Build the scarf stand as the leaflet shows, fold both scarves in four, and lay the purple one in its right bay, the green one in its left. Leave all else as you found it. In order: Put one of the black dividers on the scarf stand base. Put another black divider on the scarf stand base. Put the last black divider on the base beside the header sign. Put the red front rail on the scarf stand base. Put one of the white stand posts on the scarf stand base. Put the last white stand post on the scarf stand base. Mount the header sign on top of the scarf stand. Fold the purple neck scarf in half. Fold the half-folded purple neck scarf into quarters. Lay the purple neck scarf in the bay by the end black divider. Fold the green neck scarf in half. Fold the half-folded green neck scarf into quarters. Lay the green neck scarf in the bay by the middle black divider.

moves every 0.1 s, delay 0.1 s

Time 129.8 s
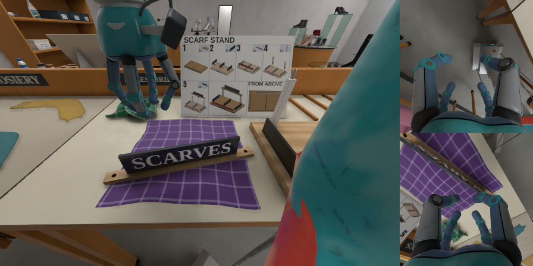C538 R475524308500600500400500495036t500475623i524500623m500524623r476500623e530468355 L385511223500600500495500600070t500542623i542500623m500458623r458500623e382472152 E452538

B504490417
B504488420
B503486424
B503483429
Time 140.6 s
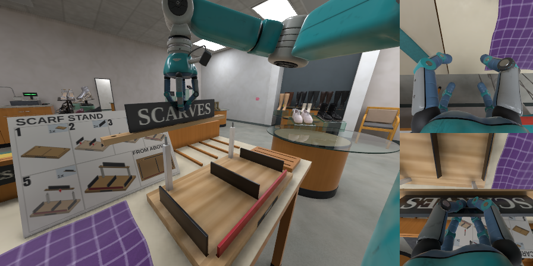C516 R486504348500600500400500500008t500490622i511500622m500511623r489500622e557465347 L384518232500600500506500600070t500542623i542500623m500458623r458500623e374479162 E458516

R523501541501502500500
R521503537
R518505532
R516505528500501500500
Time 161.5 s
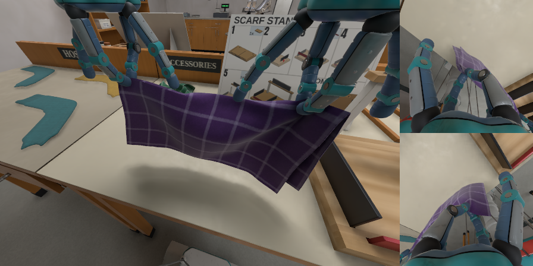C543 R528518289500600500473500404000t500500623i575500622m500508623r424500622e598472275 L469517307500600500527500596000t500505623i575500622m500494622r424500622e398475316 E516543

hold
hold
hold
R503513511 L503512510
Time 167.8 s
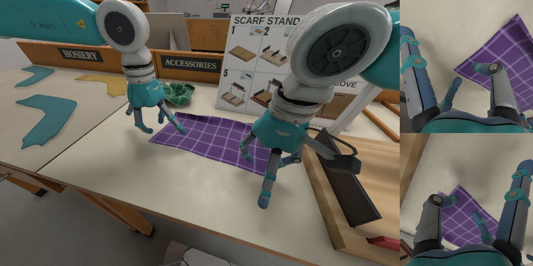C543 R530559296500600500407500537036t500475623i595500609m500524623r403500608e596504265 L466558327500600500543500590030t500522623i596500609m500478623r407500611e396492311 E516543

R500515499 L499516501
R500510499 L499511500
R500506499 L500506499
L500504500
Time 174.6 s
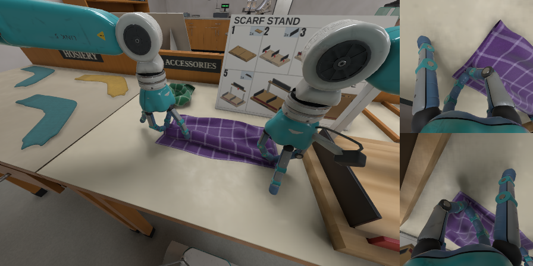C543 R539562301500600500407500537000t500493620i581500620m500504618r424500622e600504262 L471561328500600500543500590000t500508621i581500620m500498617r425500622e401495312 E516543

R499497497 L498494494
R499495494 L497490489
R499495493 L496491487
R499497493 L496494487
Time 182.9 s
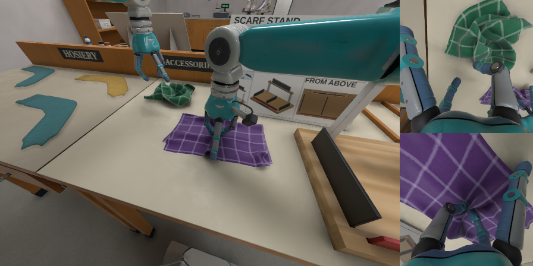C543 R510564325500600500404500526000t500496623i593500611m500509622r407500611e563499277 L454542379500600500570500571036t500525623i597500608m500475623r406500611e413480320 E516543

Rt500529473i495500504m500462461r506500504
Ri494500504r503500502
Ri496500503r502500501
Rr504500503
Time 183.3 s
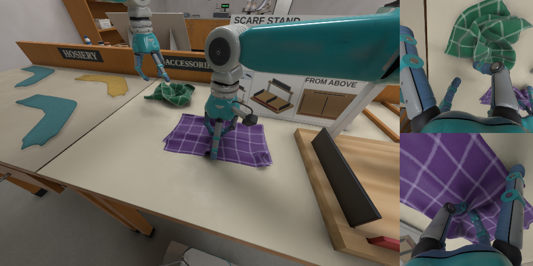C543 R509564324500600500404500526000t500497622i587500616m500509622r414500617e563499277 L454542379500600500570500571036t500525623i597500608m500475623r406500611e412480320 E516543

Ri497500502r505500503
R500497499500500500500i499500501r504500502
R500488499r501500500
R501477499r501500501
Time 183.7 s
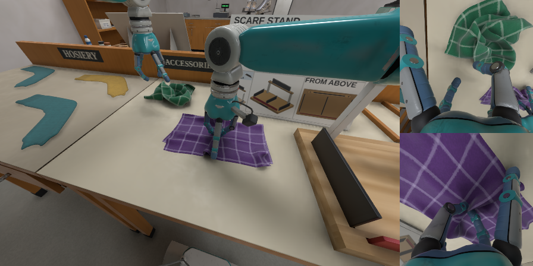C543 R509564324500600500404500526000t500497622i584500618m500509622r418500619e563499277 L454542379500600500570500571036t500525623i597500608m500475623r406500611e413480320 E516543

R500464498r503500502
R499455496r503500501
R498449495r499500499
R499446495r499500499
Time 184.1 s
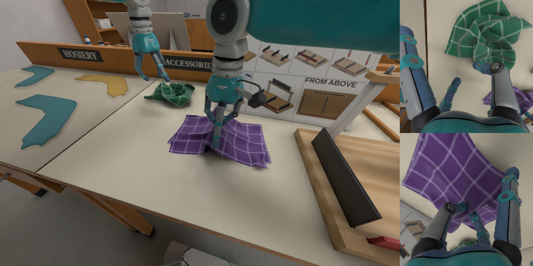C543 R510550324500600501403500526000t500497622i584500618m500509622r421500621e567494279 L454542379500600500570500571036t500525623i597500608m500475623r406500611e412480320 E516543

R501447492499500500500r502500501
R504449487e511476506
R508451482e518468506
R511453479e525458504
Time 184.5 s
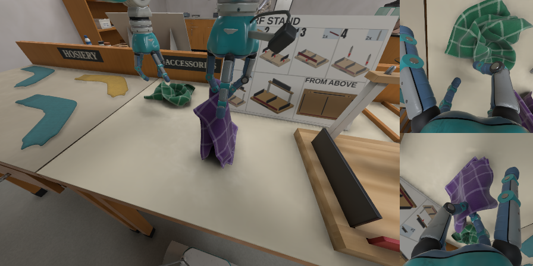C543 R510528320500600500403500526000t500497622i584500618m500509622r422500621e571485281 L454542379500600500570500571036t500525623i597500608m500475623r406500611e412480320 E516543

R514455475e527456501
R515458474r501500500e525457498
R512469479e520468496
R507481487r501500500e511480497
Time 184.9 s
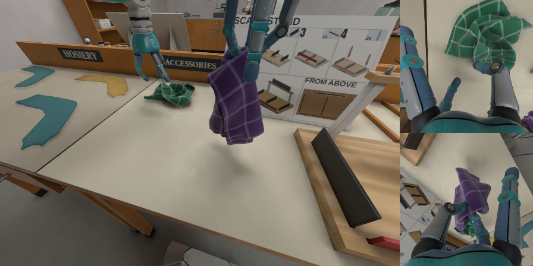C543 R516509310500600500403500526000t500497622i584500618m500509622r423500622e582466282 L454542379500600500570500571036t500525623i597500608m500475623r406500611e412480320 E516543

R503491494r501500500
hold
hold
hold
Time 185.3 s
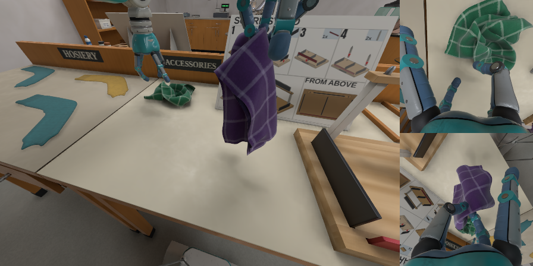C543 R518505307500600500403500526000t500497622i584500618m500509622r425500622e585461281 L454542379500600500570500571036t500525623i597500608m500475623r406500611e413480320 E516543

hold
hold
hold
hold
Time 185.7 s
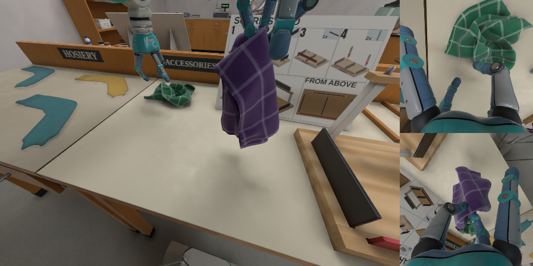C543 R518505307500600500403500526000t500497622i584500618m500509622r425500622e585461281 L454542379500600500570500571036t500525623i597500608m500475623r406500611e413480320 E516543

hold
hold
hold
hold
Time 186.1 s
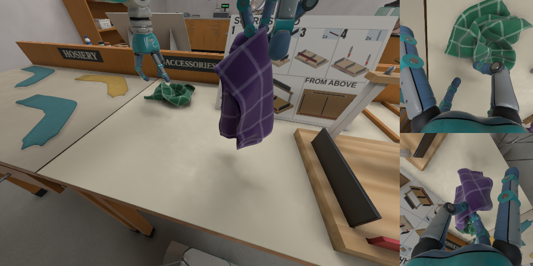C543 R518505307500600500403500526000t500497622i584500618m500509622r425500622e585461281 L454542379500600500570500571036t500525623i597500608m500475623r406500611e412480320 E516543

hold
hold
hold
hold
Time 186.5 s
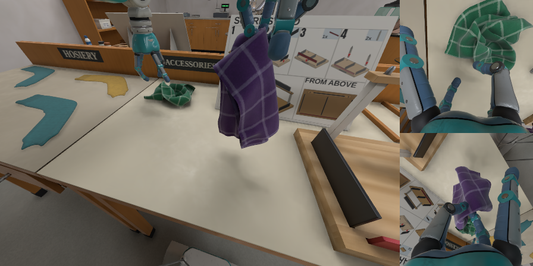C543 R518505307500600500403500526000t500497622i584500618m500509622r425500622e585461281 L454542379500600500570500571036t500525623i597500608m500475623r406500611e412480320 E516543

hold
hold
hold
hold
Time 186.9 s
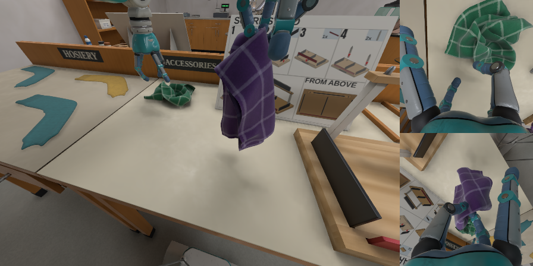C543 R518505307500600500403500526000t500497622i584500618m500509622r425500622e585461281 L454542379500600500570500571036t500525623i597500608m500475623r406500611e412480320 E516543

hold
hold
hold
hold
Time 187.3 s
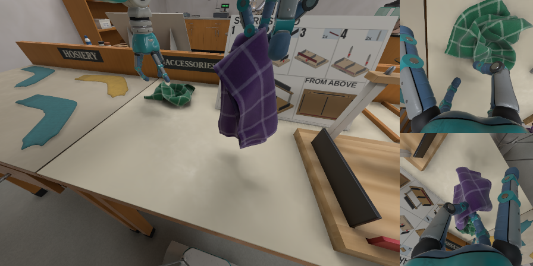C543 R518505307500600500403500526000t500497622i584500618m500509622r425500622e585461281 L454542379500600500570500571036t500525623i597500608m500475623r406500611e412480320 E516543

R520499487
R540499475
R550500470
R548500471499500500500
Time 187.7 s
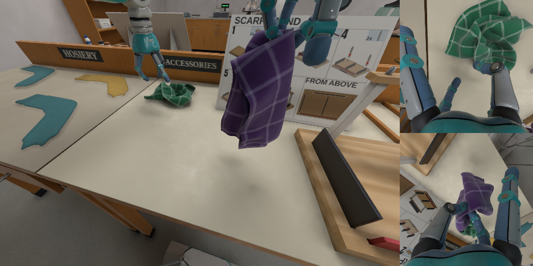C543 R527505302500600500403500526000t500497622i584500618m500509622r425500622e594462278 L454542379500600500570500571036t500525623i597500608m500475623r406500611e413480320 E516543

R547499473
R549498475
R552499478
R552499480
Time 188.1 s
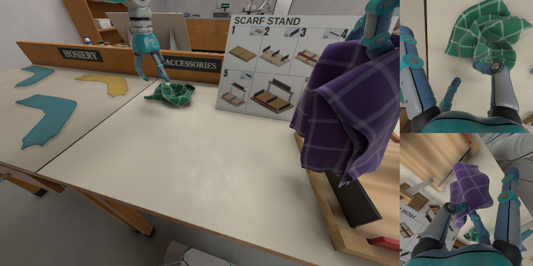C543 R548505291500600500403500526000t500497622i584500618m500509622r425500622e614463264 L454542379500600499570500571036t500525623i597500608m500475623r406500611e413480320 E516543

R553498482
R554498483
R554499484
R554499484
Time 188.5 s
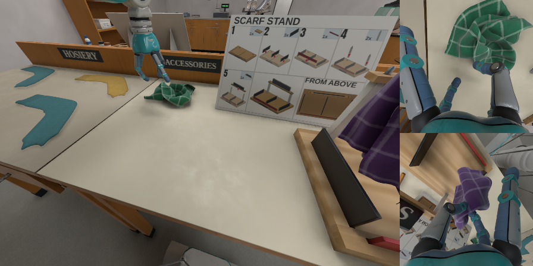C543 R571505284500600500403500526000t500497622i584500618m500509622r425500622e630462243 L454542379500600500570500571036t500525623i597500608m500475623r406500611e413480320 E516543

R553498484
R554499484
R552502484
R550506485
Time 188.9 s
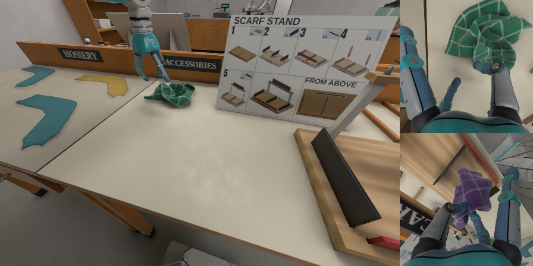C543 R594505277500600500403500526000t500497622i584500618m500509622r425500622e638457220 L454542379500600500570500571036t500525623i597500608m500475623r406500611e413480320 E516543

R546514486
R542521488
R536528490
R532533492
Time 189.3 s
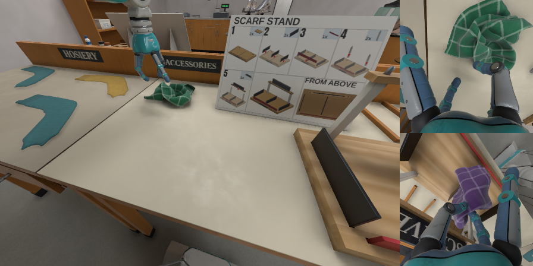C543 R614511272500600500403500526000t500497622i584500618m500509622r425500622e639453204 L454542379500600500570500571036t500525623i597500608m500475623r406500611e413480320 E516543

R530534493
R528534494
R529533494
R530532493
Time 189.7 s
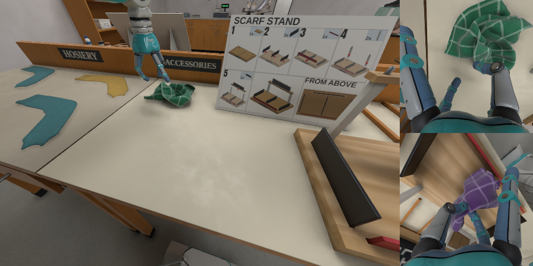C543 R628527269500600500403500526000t500497622i584500618m500509622r425500622e639455200 L454542379500600500570500571036t500525623i597500608m500475623r406500611e413480320 E516543

R531531493
R531531493
R531530493e501511504
R530531493
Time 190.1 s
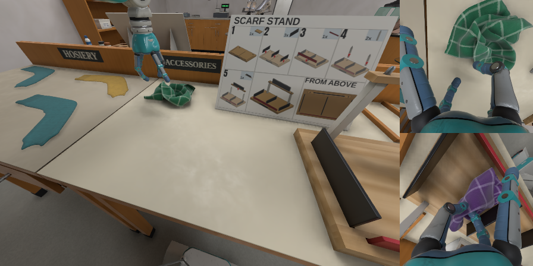C543 R640539267500600500403500526000t500497622i584500618m500509622r425500622e639460199 L454542379500600500570500571036t500525623i597500608m500475623r406500611e412480320 E516543

R525525495500500499500
R519520494
R512513496
R506506498500500500500
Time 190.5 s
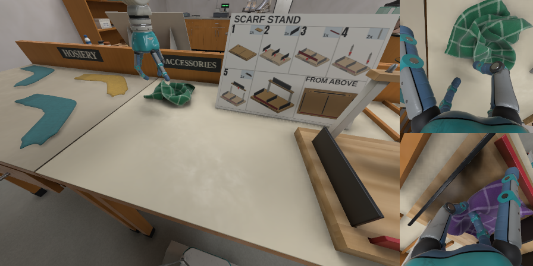C543 R652552264500600500403500526000t500497622i584500618m500509622r425500622e640464201 L454541379500600500570500571036t500525623i597500608m500475623r406500611e412480320 E516543

hold
R500499499
hold
hold
hold
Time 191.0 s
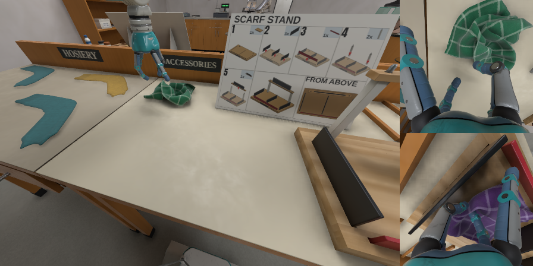C543 R654554264500600499403500526000t500497622i584500618m500509622r425500622e640466202 L454541379500600500570500571036t500525623i597500608m500475623r406500611e412480320 E516543

Rt500528474m500462462
Rt500520483i504500497m500470475r494500498
Rt500501495i507500495m500490493r489500494
Rt500486501i512500491m500508501r485500491
Rt500484502m500512502r486500490
Rt500484502i507500494m500515503
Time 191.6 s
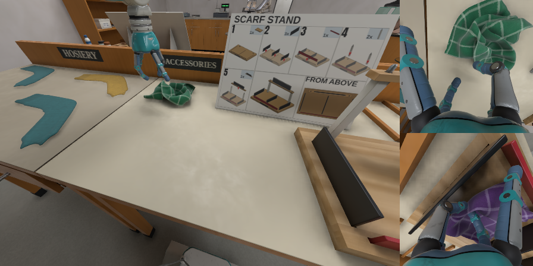C543 R654554264500600499403500526001t500493621i589500615m500507620r415500617e640466202 L454541379500600500570500571036t500525623i597500608m500475623r406500611e412480320 E516543

Rt500494501m500508502r493500494
Ri503500497m500502500r496500497
Ri503500497
Rm500499500
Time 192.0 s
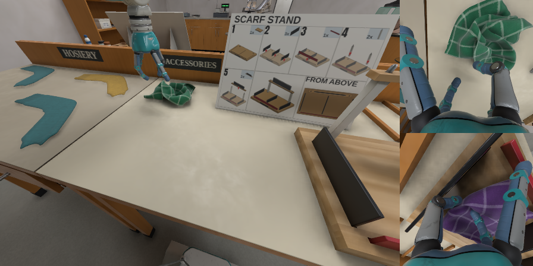C543 R654554264500600500403501526026t500480623i594500611m500520623r404500608e640466202 L454541379500600500570500571036t500525623i597500608m500475623r406500611e412480320 E516543

hold
hold
hold
R501487499
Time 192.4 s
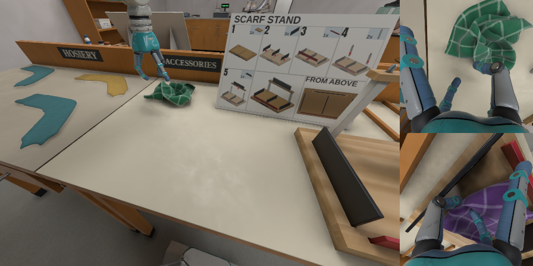C543 R654554264501600499403501526026t500480623i594500611m500519623r404500609e640466202 L454541379500600500570500571036t500525623i597500608m500475623r406500611e412480320 E516543

R501474499
R495465498
R487462497t500501500
R481460496
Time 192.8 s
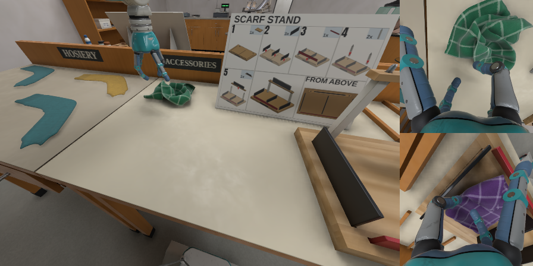C543 R653545264500600500403501526026t500480623i594500611m500519623r404500609e640460200 L454541379500600500570500571036t500525623i597500608m500475623r406500611e412480320 E516543

R478460495
R482469497
R489481498
R495492499
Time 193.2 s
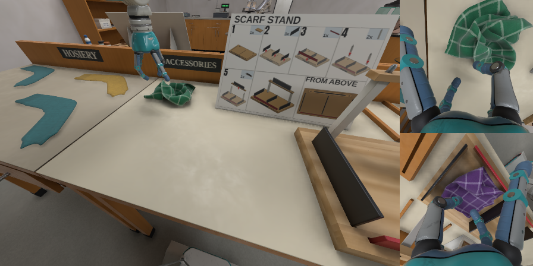C543 R645529262501600500403501526025t500481623i594500611m500519623r404500609e638451195 L454541379500600500570500571036t500525623i597500608m500475623r406500611e412480320 E516543

R499497499
hold
hold
hold
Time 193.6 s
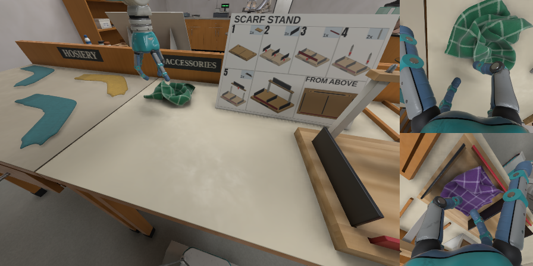C543 R644528262501600499403501526025t500481623i594500611m500519623r404500609e637450194 L454541379500600500570500571036t500525623i597500608m500475623r406500611e412480320 E516543

Rt500502500i501500500m500500501r503500503
Rt500512500i489500508m500496501r516500512
Rt500528495i456500521m500503506r549500523
Rt500538487i434500520m500503507r567500520
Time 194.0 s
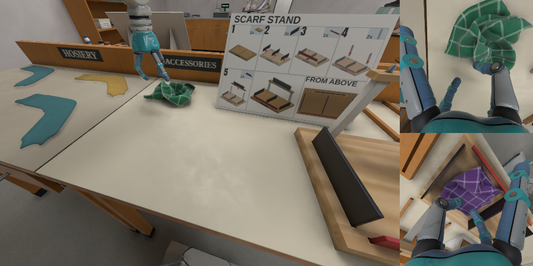C543 R644528262500600499403501526021t500484624i592500612m500519624r407500612e637450194 L454541379500600500570500571036t500525623i597500608m500475623r406500611e412480320 E516543

Ri436500512m500498504r562500511
Ri458500502m500496501r539500502
Rt500506496i481500499m500497500r520500498
Rt500500501i493500498m500496499r509500498
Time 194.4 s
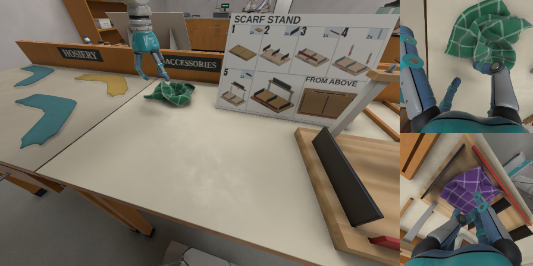C543 R644528262500600499403501526000t500518614i524500632m500523631r475500632e637450194 L454541379500600500570500571036t500525623i597500608m500475623r406500611e412480320 E516543

Rt500498501i491500493m500492493r512500492
Rt500490506i494500480m500492479r505500480
Rt500483509i500500466m500494466r498500466
Rt500484508i506500470m500499465r492500470
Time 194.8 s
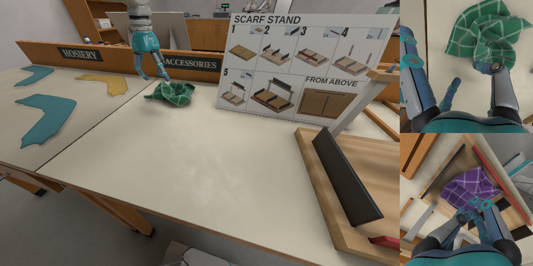C543 R644528262500600499403501526000t500516616i511500619m500521623r491500618e637450194 L454541379500600500570500571036t500525623i597500608m500475623r406500611e412480320 E516543

Rt500486506m500497473
Rt500494502i505500493m500503491
Rt500498501i504500498m500502497r496500498
Ri502500497r498500497
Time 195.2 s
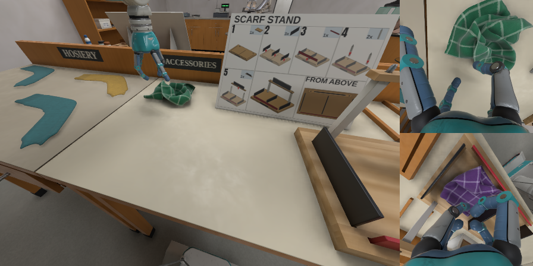C543 R644528262500600499403501526005t500500623i518500594m500519593r482500594e637450194 L454541379500600500570500571036t500525623i597500608m500475623r406500611e412480320 E516543

R498507501i501500497
R494522506
R492533509
R492536509501500501500
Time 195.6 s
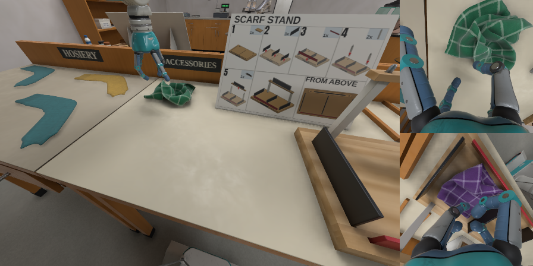C543 R643532263500600499403501526006t500500624i519500591m500519591r481500591e638453196 L454541379500600500570500571036t500525623i597500608m500475623r406500611e412480320 E516543

R492533508
R493531507
R495527504
R498521501
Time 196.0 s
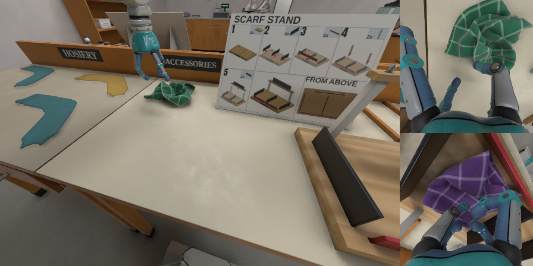C543 R640549268499600500403499526006t500500624i519500591m500519591r481500591e640463201 L454541379500600500570500571036t500525623i597500608m500475623r406500611e412480320 E516543

R500514495
R501507489
R502502485
R503499483
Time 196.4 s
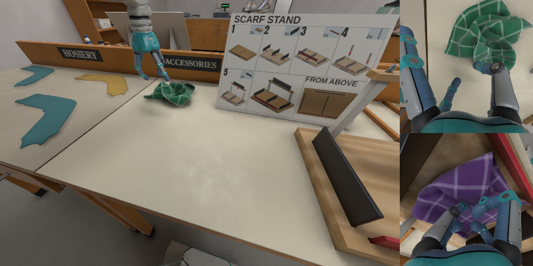C543 R640554265499600500403499526006t500500624i519500591m500519591r481500591e640466202 L454541379500600500570500571036t500525623i597500608m500475623r406500611e412480320 E516543

R503499482
R504498482
R504498483
R505498484
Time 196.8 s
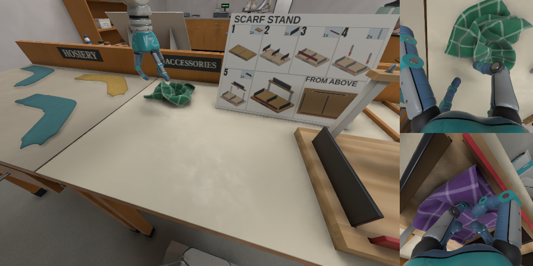C543 R642554258500600500403499526006t500500624i519500591m500519591r481500591e639462197 L454541379500600500570500571036t500525623i597500608m500475623r406500611e412480320 E516543

R505499484
R505498484
R505498486
R503499491
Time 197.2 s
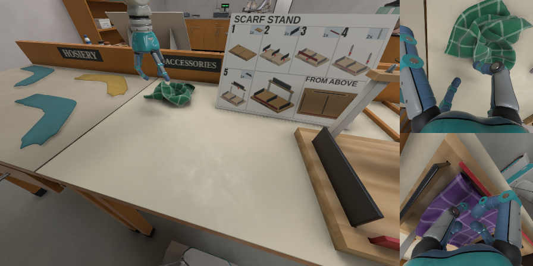C543 R644554251500600500403499526006t500500624i519500591m500519591r481500591e639458193 L454541379500600500570500571036t500525623i597500608m500475623r406500611e412480320 E516543

R501499495
hold
hold
hold
R500486500 L496502501503517501500
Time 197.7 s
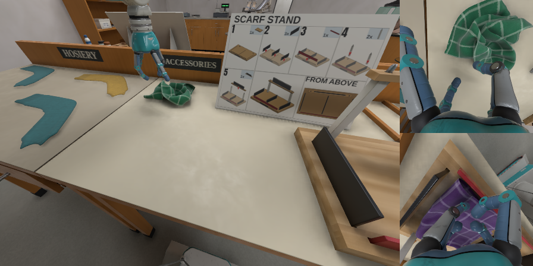C543 R644554249499600500403499526006t500500624i519500591m500519591r481500591e638456192 L454541379500600500570500571036t500525623i597500608m500475623r406500611e412480320 E516543

R499473502 L491506503505534501500
R494463507 L489507503506540501500
R489459514 L490507503506540501500
R486455520 L490508503506541501500
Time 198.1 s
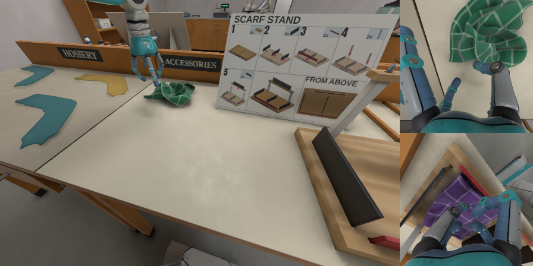C543 R643545251500600500403500526006t500500624i519500591m500519591r481500591e637451191 L451544380500600506592498538036t500525623i597500608m500475623r406500611e409480319 E516543

R485455522 L490509504506540501500
R488466517 L490511504506535501500
R492479511 L493513502505527501500
R496491505 L496512501503515500500
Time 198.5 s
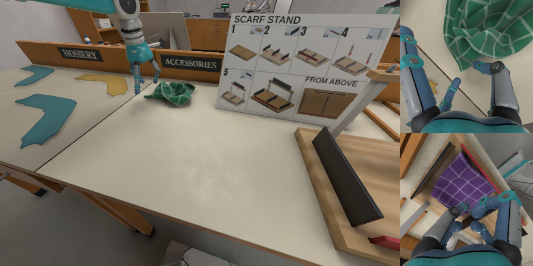C543 R638528259500600500403500526006t500500624i519500591m500519591r481500591e636447191 L447548382503599514598499482036t500525623i597500608m500475623r406500611e403482317 E516543

R499496501 L499510499
L500505499500501500500
hold
hold
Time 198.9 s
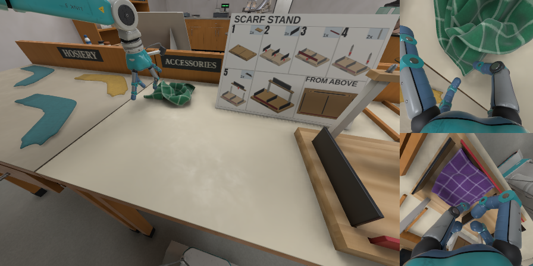C543 R637525261500600500403500526006t500500624i519500591m500519591r481500591e637448192 L446553382505599515595500468036t500525623i597500608m500475623r406500611e403484316 E516543

hold
hold
Rt500496501i502500504m500501503r498500504
Rt500479506i514500520m500508517r486500520
Rt500457507i542500530m500529531r458500530
